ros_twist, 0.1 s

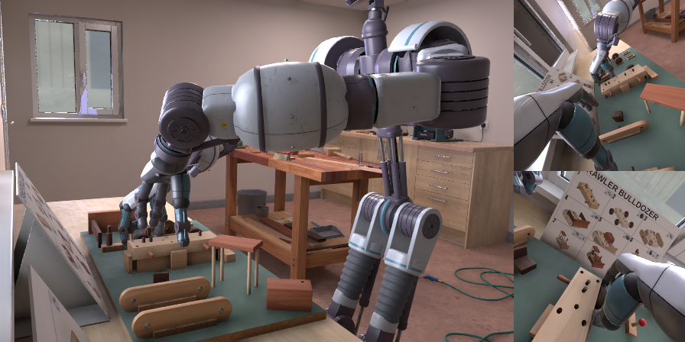R 741 -42 73, 0 3 -100, 100 -2 0, 30, tips 21 23 153, 22 91 155, 9 55 79. L 766 249 189, 1 -1 -100, -17 99 -1, 119, tips 21 14 152, 30 -130 154, 6 -130 154. Base. Camera 1010 1079 437, -46 -87 -15, -89 46 3

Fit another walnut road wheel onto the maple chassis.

right_twist: {linear: {x: 0.000, y: 0.000, z: 0.005}, angular: {x: 0.00, y: 0.00, z: 0.00}}
right_gripper: {position: 0.014}
right_thumb: {thumb_x: -0.005, thumb_y: -0.078, thumb_z: 0.015}
right_index: {index_x: -0.009, index_y: 0.075, index_z: 0.016}
right_middle: {middle_x: 0.000, middle_y: 0.000, middle_z: 0.000}
left_twist: {linear: {x: 0.000, y: 0.000, z: 0.000}, angular: {x: 0.00, y: 0.00, z: 0.00}}
left_gripper: {position: 0.119}
left_thumb: {thumb_x: 0.000, thumb_y: 0.000, thumb_z: 0.000}
left_index: {index_x: 0.000, index_y: 0.000, index_z: 0.000}
left_middle: {middle_x: 0.000, middle_y: 0.000, middle_z: 0.000}
cmd_vel: {linear: {x: 0.000, y: 0.000}, angular: {z: 0.00}}
